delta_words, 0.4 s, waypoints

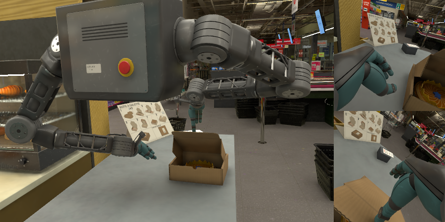R 113 284 1219, 2 99 17, 11 -17 98, 96, tips 15 -12 123, 21 106 124, 4 106 126, -12 106 122. L -78 398 1170, 66 65 38, 35 18 -92, 21, tips 15 -29 124, 21 -65 125, 4 -65 125, -12 -65 122. Base. Camera 1344, -1 17 99, 100 4 0

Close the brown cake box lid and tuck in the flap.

R right 0t501500499m500499500r500500500 L left 5 down 17 near 12 tipaway 6 cw 13 tipleft 10 open 1t500500500i500500500m500500500r500499500 B500500500
